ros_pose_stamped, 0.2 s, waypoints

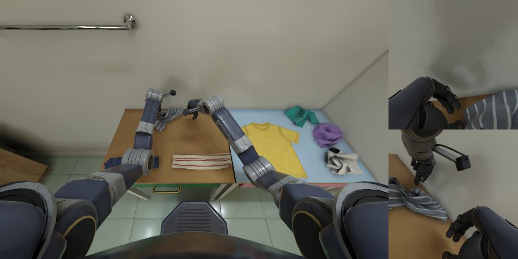R 594 11 902, 10 12 -99, 91 40 14, 22, tips 15 28 124, 24 65 126, 6 66 126, -10 41 66, -21 39 60. L 700 233 843, 6 4 -100, -88 -47 -7, 17, tips 15 -31 124, 24 -63 126, 6 -63 125, -10 -40 66, -21 -39 59. Base. Head 0 54. Camera 107 0 1447, 58 0 -82, 0 -100 0
right_pose: {position: {x: 0.5935, y: 0.0112, z: 0.9020}, orientation: {x: 0.544, y: 0.836, z: 0.077, w: 0.007}}
right_gripper: {position: 0.0224}
right_thumb: {thumb_x: 0.0147, thumb_y: 0.0281, thumb_z: 0.1241}
right_index: {index_x: 0.0236, index_y: 0.0652, index_z: 0.1255}
right_middle: {middle_x: 0.0065, middle_y: 0.0658, middle_z: 0.1255}
right_ring: {ring_x: -0.0097, ring_y: 0.0406, ring_z: 0.0657}
right_little: {little_x: -0.0213, little_y: 0.0386, little_z: 0.0596}
left_pose: {position: {x: 0.7004, y: 0.2335, z: 0.8435}, orientation: {x: -0.858, y: 0.512, z: -0.016, w: 0.030}}
left_gripper: {position: 0.0174}
left_thumb: {thumb_x: 0.0153, thumb_y: -0.0307, thumb_z: 0.1241}
left_index: {index_x: 0.0235, index_y: -0.0629, index_z: 0.1256}
left_middle: {middle_x: 0.0062, middle_y: -0.0633, middle_z: 0.1253}
left_ring: {ring_x: -0.0096, ring_y: -0.0400, ring_z: 0.0662}
left_little: {little_x: -0.0212, little_y: -0.0393, little_z: 0.0594}
base: {forward: 0.0000, left: 0.0000, turn_left: 0.000}
head: {pan: 0.002, tilt: 0.951}

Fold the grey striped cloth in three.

right_pose: {position: {x: 0.5933, y: 0.0113, z: 0.9018}, orientation: {x: 0.544, y: 0.836, z: 0.077, w: 0.007}}
right_gripper: {position: 0.0221}
right_thumb: {thumb_x: 0.0145, thumb_y: 0.0280, thumb_z: 0.1240}
right_index: {index_x: 0.0236, index_y: 0.0655, index_z: 0.1257}
right_middle: {middle_x: 0.0065, middle_y: 0.0657, middle_z: 0.1255}
right_ring: {ring_x: -0.0098, ring_y: 0.0406, ring_z: 0.0657}
right_little: {little_x: -0.0211, little_y: 0.0386, little_z: 0.0597}
left_pose: {position: {x: 0.7075, y: 0.2312, z: 0.8334}, orientation: {x: -0.865, y: 0.501, z: -0.016, w: 0.031}}
left_gripper: {position: 0.0178}
left_thumb: {thumb_x: 0.0154, thumb_y: -0.0304, thumb_z: 0.1241}
left_index: {index_x: 0.0235, index_y: -0.0631, index_z: 0.1257}
left_middle: {middle_x: 0.0062, middle_y: -0.0635, middle_z: 0.1254}
left_ring: {ring_x: -0.0097, ring_y: -0.0401, ring_z: 0.0664}
left_little: {little_x: -0.0211, little_y: -0.0388, little_z: 0.0591}
base: {forward: 0.0000, left: 0.0001, turn_left: 0.000}
head: {pan: -0.001, tilt: 0.951}
